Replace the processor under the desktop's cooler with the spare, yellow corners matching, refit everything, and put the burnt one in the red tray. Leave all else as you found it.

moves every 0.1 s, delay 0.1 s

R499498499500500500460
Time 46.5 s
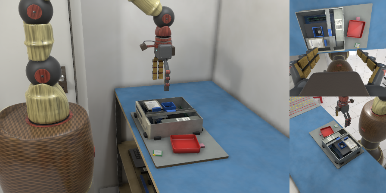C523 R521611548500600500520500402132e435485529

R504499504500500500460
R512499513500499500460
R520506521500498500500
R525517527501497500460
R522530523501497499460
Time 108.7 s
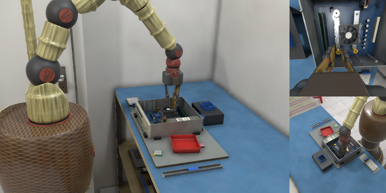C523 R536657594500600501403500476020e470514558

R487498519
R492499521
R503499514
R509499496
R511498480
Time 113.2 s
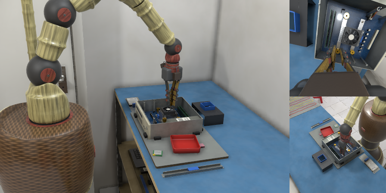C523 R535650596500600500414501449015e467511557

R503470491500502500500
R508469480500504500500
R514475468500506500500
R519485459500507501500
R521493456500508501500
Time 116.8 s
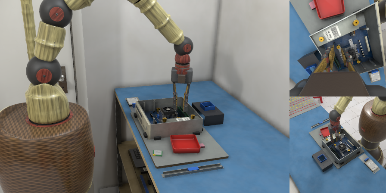C523 R543645567500600500401500514026e468506542

R499506498
R499503498
R499502499
hold
hold
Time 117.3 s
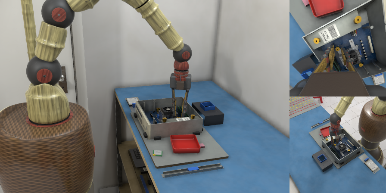C523 R543651567500600500401500515026e470509543

hold
R499499499
R499504498
R499510498
R499511499
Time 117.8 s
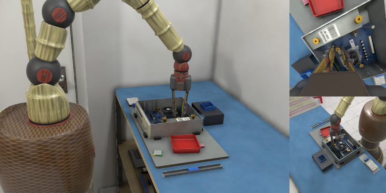C523 R543653567500600500401500515026e471509543

R499509499
R499504499500500499500
hold
hold
R499498499500500500482
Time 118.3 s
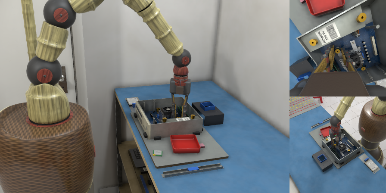C523 R543657567501600500401501515026e472511544

hold
R500498499
hold
hold
hold
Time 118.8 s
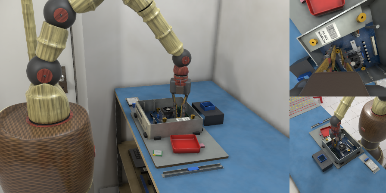C523 R543657567501600500401501515016e473511544

hold
hold
hold
hold
R499498499500497500500
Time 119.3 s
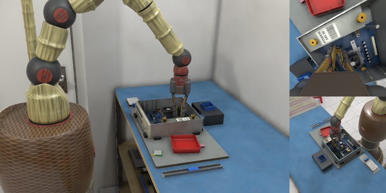C523 R543657567500600500401500515015e473511544

R499498499500478500500
R499498499500456500500
R499498499500446500500
R499498499500449500500
R499498499500468500500
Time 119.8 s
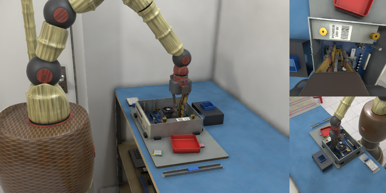C523 R543657567500600500411500454014e473511544

R499498499500488500500
hold
hold
R499498499500500500510
R499498499500500500505
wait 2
